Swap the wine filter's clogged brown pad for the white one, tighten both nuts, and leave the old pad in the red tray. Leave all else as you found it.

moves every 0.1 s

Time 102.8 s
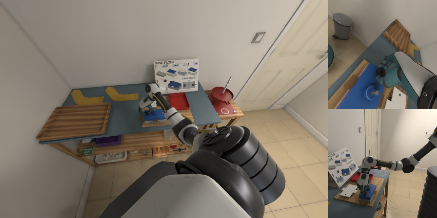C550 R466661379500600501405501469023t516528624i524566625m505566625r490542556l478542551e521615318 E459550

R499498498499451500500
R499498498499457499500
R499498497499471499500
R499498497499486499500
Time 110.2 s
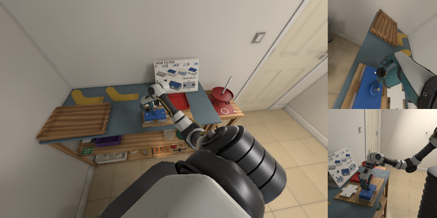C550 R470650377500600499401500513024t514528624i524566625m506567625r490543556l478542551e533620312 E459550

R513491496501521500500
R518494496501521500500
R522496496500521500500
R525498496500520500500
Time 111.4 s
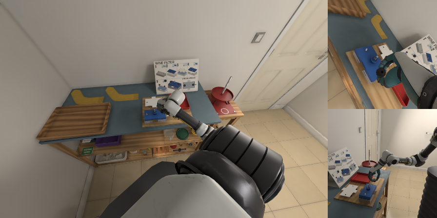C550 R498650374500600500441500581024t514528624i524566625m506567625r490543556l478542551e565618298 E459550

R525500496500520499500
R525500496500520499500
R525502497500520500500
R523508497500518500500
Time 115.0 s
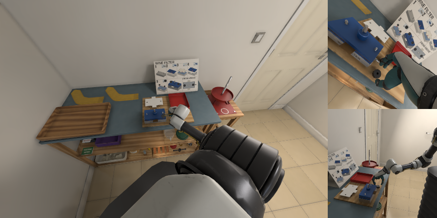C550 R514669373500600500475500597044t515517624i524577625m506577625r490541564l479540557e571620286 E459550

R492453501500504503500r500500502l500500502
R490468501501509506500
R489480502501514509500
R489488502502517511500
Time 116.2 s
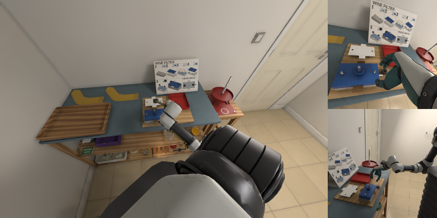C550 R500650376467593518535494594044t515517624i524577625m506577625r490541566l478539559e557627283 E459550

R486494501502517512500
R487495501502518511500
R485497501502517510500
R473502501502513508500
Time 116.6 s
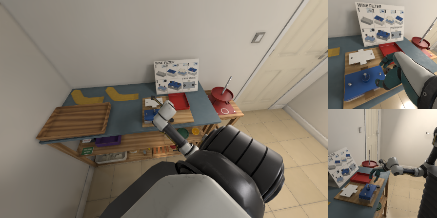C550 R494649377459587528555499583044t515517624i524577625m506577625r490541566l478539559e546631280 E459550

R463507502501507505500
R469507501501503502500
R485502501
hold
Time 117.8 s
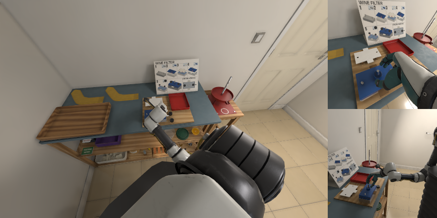C550 R483655379458585531559500581048t515516624i524578625m506578625r490541566l478539559e530633277 E459550

R493518503500501501500
R496515502
R497513501
R498508500
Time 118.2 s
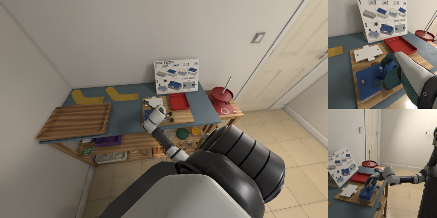C550 R482661380457585531559500580048t515516624i524578625m506579625r490541566l478539559e529633277 E459550

hold
hold
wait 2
Rt500512500i500488500m500489500
hold
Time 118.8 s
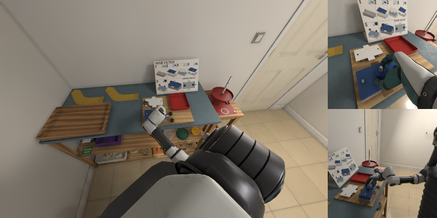C550 R482662380457585532559500580043t515518624i524575625m506576625r490541566l478539559e529633276 E459550

Rt500512500i499488500m500488500
Ri499499500m500493500
Rt501507498i499496499m500498499r500500499l501500499
Rt502519494i499490497m500493497r500500497l501500498
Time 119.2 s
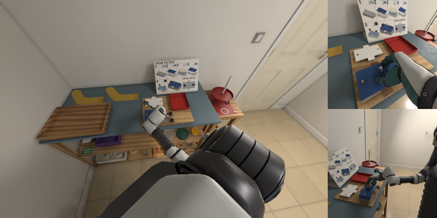C550 R482662380457585532559500580027t515527624i524568626m506568625r490541565l479539559e529633276 E459550

R499499499t502524491i498487496m499490495l501500497
Rt501518494i499490497m499492497r500500497
R500497499t501520494i498487497m500489497r500500497l500500498
R500496499t502520494l500500498
R499491500r500500497l500501498
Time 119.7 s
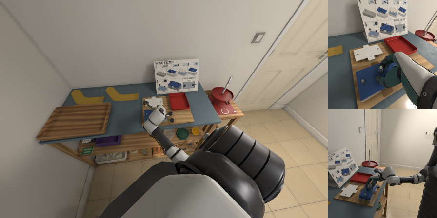C550 R482662380457585531560500580025t515527624i524567626m506567625r490541561l479540555e529633276 E459550

R499484499t502523493i499487496m499489496l501501498
R500478499t502526491i498486495m499488495r500501497l500501498
R502476499t503529489i498484495m499487494l500501498
R509477501t503530489m500486494r500501498
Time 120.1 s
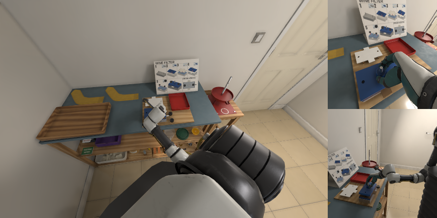C550 R482655380457585532560500580024t515527624i524566625m506567625r490541558l479541552e529633277 E459550

R521479502l500501498
R536485503r499501499
R550492505
R558498506
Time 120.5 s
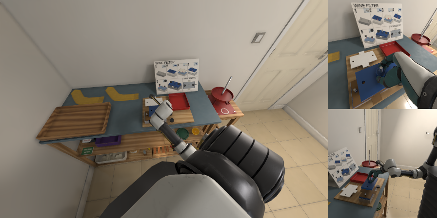C550 R494650382457585532560500580024t514527624i524566625m506567625r490542557l478542551e544631282 E459550

R561500506
R560500506
R558501505
R556502506
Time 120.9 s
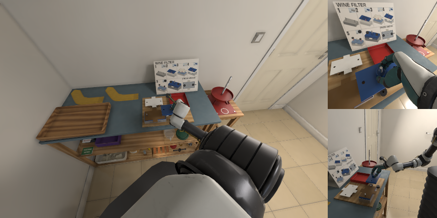C550 R517651384457585532559500580024t514527624i524566625m506567625r490542556l478542551e577615289 E459550

R554507506500500499500
R549517506
R540532505t505530488r500501499
R529535503
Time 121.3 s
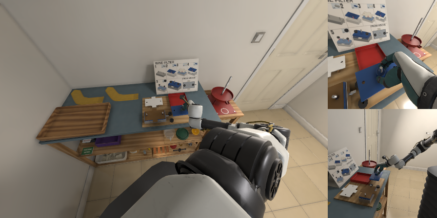C550 R536658386457585531559500581024t514527624i524566625m506567625r490543556l478542551e594593295 E459550

R514523501
hold
hold
hold
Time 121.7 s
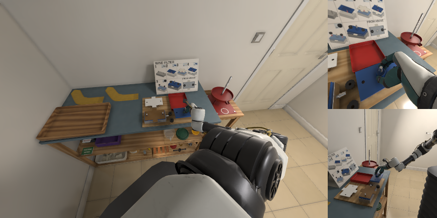C550 R540664387457585531559500581024t515527624i524566626m506567625r490543556l478542550e593597292 E459550

R499506500500501500500
R500515500499502499500
R500518499
R499515499
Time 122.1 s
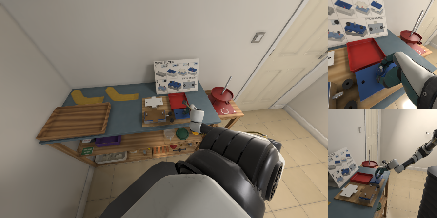C550 R540669387458585531561500580024t515527624i524566626m506567625r490543556l478542550e589604289 E459550

R499511499
R499508500
R499504500
hold
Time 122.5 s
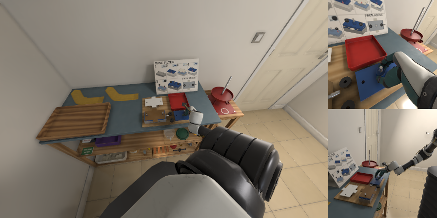C550 R540673387459585531561500579024t515527624i524566626m506567625r490543556l478542550e586608287 E459550

hold
R499499499
hold
Rt502516496i499492498m500493498
Rt500499500i500499500m500499500
Rt500498500i500502500m500502500
Rt500496500i500504500m500504500
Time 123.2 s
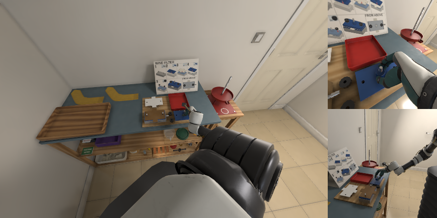C550 R540673387459585532561500579028t515525624i525568626m507568625r490543556l478542550e586608287 E459550

Rt500490500i499510500m500510500r500499502l500499501
Rt500485500i499515500m500518500r501497503l501498505
Rt500489500i499510499m499518499r500499505l500499504
Rm499513499r500499503l500500504
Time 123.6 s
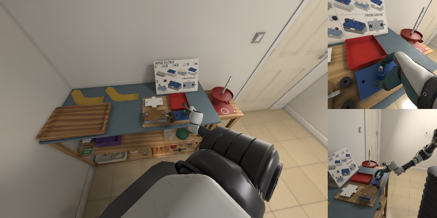C550 R540673387459585532561500579056t515512624i524582626m506585625r490541559l478540554e586608287 E459550

Rm499507499r500500502l500499504
Rm500501500r500500502
R501491499m500498500r500500502l501499503
R504477497m501496501r500500502
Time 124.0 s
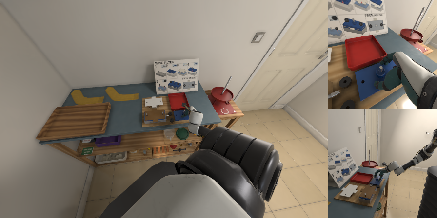C550 R540673387459585531561500579061t515511624i523582625m506590624r490541562l478539558e586607287 E459550

R504472496m501493501r500500502
R502481497r500500502
Rm500496500r500500502
hold
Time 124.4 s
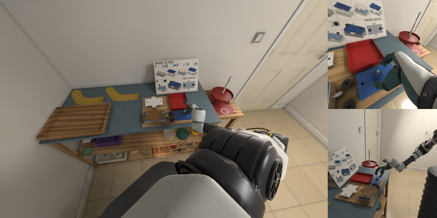C550 R542666386459585532561500579057t515511624i523582625m507583625r490541565l479539559e593597291 E459550

hold
hold
R496486497500498499500t500494500i500506500m500506500
R492476494499496497500t500482500i500518500m500518500
R481477494498491493500t500478499i500522499m500522500
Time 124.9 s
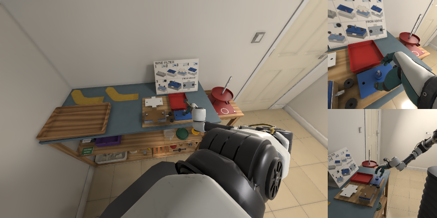C550 R541662385459586530559499581073t515503625i523591625m507591625r490541565l479539559e596591295 E459550

R472489496497488490500
R464496499497485489500
R461497500497484489500
R459497500497484489500
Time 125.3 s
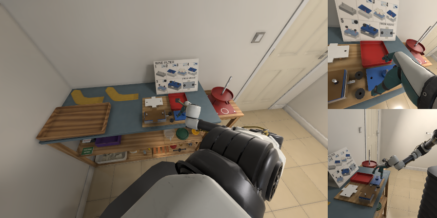C550 R529659383466592521543496590096t515488623i523606624m507606625r490541565l479539559e589601293 E459550

R459498500497484489500
R459498499497484489500
R460498499497484488500
R460498499497484488500
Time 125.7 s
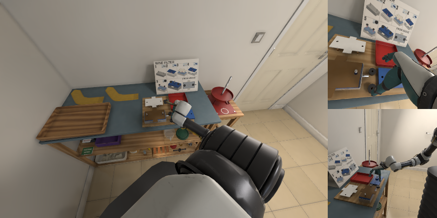C550 R515659383477597511523495597096t515488623i523606624m507606625r490541565l479539559e572618291 E459550

R459498499497484488500
R459498499497485489500
R459498499497485489500
R460497499497484489500
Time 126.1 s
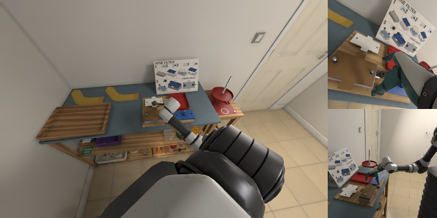C550 R500659382490599503503497600096t515488623i523606624m507606625r490541565l479539559e550627291 E459550

R462497499497485489500
R474498499498490493500
hold
hold
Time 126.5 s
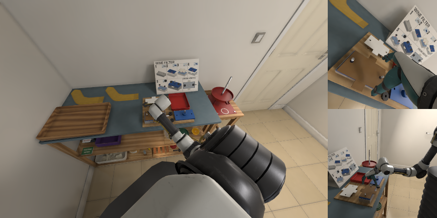C550 R491659382500600499488501599096t515488623i523606624m507606625r490541565l479539559e536630292 E459550

hold
hold
hold
R499498498
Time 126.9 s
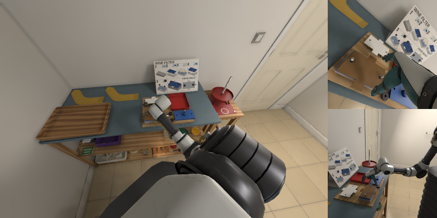C550 R491659382500600500488500599096t515488623i523606624m507606625r490541565l479539559e536629292 E459550

R500498498
hold
hold
hold
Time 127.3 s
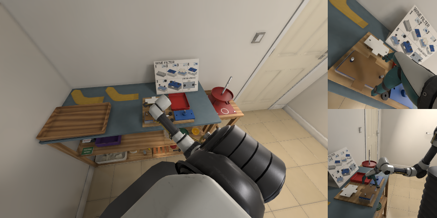C550 R491658382500600500489500599096t515488623i523606624m507606625r490541565l479539559e536630292 E459550

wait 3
R499498499e501503502
Re502507503
Re502512505
R500497499e502515507
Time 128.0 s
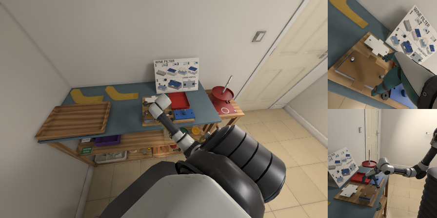C550 R491656382500600500489500599096t515488623i523606624m507606625r490541565l479539559e537629292 E459550

Re502517509
Re502519510
R499497500e501520511
Re501520512
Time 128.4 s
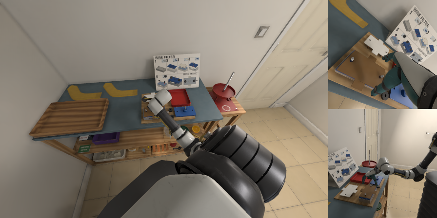C550 R492647381500600500489500599096t515488623i523606624m507606625r490541565l479539559e538627295 E459550

Re501518511
Re501516510
R500498499e502513509
R500499499e502510507
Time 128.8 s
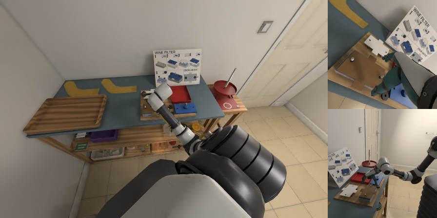C551 R493639380500600500489500599096t515488623i523606624m507606625r490541565l479539559e538626297 E459550

Re502507505
hold
hold
hold
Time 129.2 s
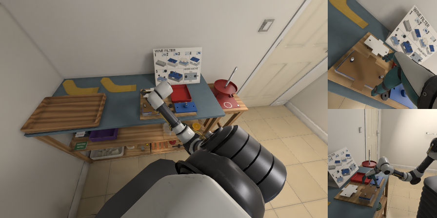C551 R493637379500600500489500599096t515488623i523606624m507606625r490541565l479539559e539626298 E459550

hold
hold
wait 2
R499510498500499500500
R499519498
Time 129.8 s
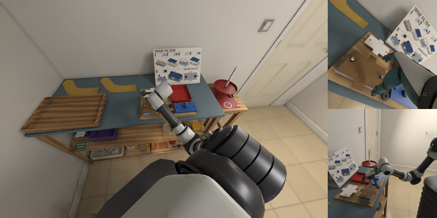C551 R493638379500600500488500599096t515488623i523606624m507606625r490541565l479539559e539627298 E459550

R500522498500499499500
R500516499
R500513499
R499511499501500500500
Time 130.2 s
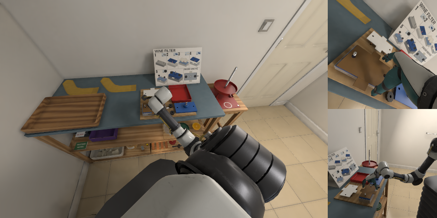C551 R493647379500600500487500599096t515488623i523606624m507606625r490541565l479539559e539628294 E459550

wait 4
R500499499
hold
hold
Rt500514501i500486501m500490500
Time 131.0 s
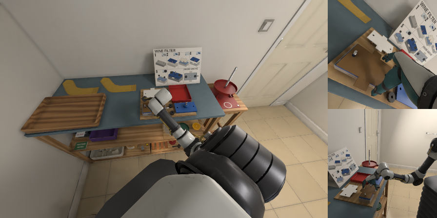C551 R493648379500600500487500599096t515488623i523606624m507606625r490541565l479539559e539628293 E459550

Rm500488500
Rt500507500i500493500m500488500
Rt500503501i500497501m500499500
Rt500513502i500492502m500496501r500500499l500500499
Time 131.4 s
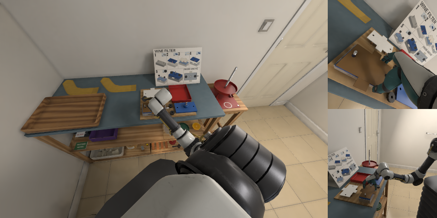C551 R493648379500600500487500599086t515496624i524597625m507597625r490541565l479539559e539628293 E459550

Rt501523501i500488501m500491500r500500497l500500497
R499496498t501527500i499485501m499488500l501500497
R499491499r500500497
R499485499r500500497l501501498
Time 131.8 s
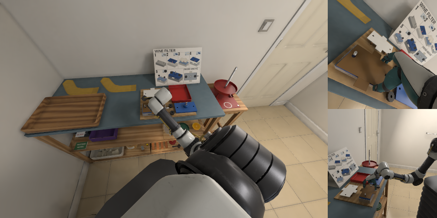C551 R493646379500600500487500599082t515499624i523596625m506597625r490541562l479539556e539628293 E459550

R500482499l500500498
R500481499r500500497l500500498
R500479499l500500498
R501480501500502500500r500501497l500501498
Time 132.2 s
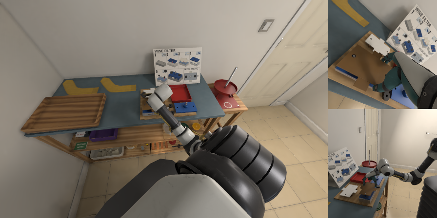C551 R493639379500600500487500599082t515499624i523596625m506597625r490540559l479540553e539627296 E459550

R506484504500507500500
R511489508500512500500
R515494511500517500500i499485501r499501499l500501499
R517497513500519500500
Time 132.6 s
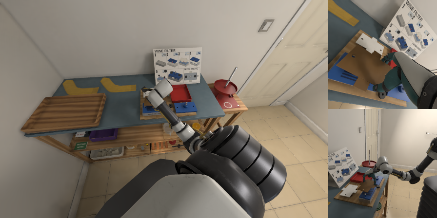C551 R498636383500600500504500600082t515499624i523596625m506597625r490542557l478541552e539626300 E459550

R518499514500520500500
R519500513501520500500r500501499l500501499
R518500513501520500500
R518499513501521500500
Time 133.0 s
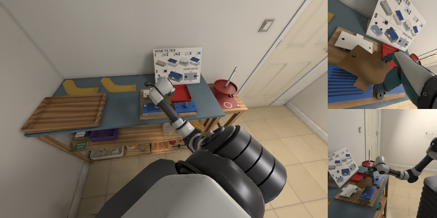C551 R504637387500600501527500596082t515499624i523596625m506597625r490543556l478542551e538624303 E459550

R518498514500521500500
R518499514500520500500
R519499514500520500500
R519500513501520500500
